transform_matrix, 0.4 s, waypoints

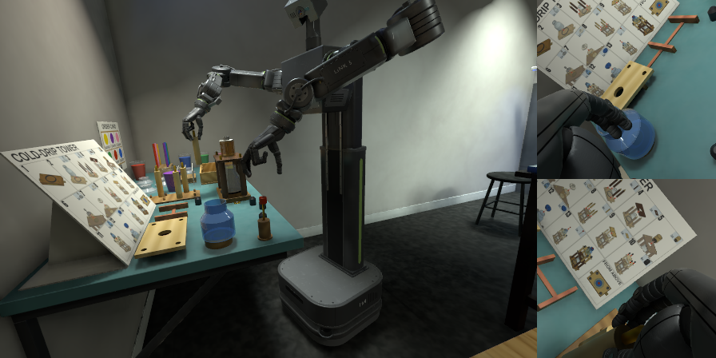R 551 -148 986, 1 0 -100, 100 6 1, 17, tips 13 23 104, 20 52 105, 5 53 106, -8 34 48, -18 34 43. L 503 299 905, 0 0 -100, -87 50 0, 65, tips 13 0 105, 20 -78 105, 5 -78 105, -8 -34 55, -18 -33 50. Base. Camera 803 832 1032, -49 -84 -24, -85 52 -7
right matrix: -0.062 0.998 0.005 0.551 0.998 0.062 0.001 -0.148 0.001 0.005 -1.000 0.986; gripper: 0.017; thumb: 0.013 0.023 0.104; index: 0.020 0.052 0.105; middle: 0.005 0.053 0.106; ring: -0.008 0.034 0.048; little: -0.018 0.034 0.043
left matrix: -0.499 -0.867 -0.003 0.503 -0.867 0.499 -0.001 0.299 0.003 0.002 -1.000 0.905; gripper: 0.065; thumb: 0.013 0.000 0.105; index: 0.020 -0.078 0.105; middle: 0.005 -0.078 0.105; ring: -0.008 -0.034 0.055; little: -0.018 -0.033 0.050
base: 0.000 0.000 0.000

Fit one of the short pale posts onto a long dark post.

right matrix: -0.222 0.975 0.004 0.506 0.975 0.222 -0.002 -0.053 -0.003 0.004 -1.000 1.030; gripper: 0.002; thumb: 0.014 0.039 0.100; index: 0.019 0.046 0.103; middle: 0.005 0.043 0.102; ring: -0.009 0.035 0.047; little: -0.018 0.035 0.042
left matrix: -0.499 -0.867 -0.003 0.503 -0.867 0.499 -0.002 0.300 0.003 0.002 -1.000 0.905; ring: -0.008 -0.034 0.056; little: -0.017 -0.033 0.049
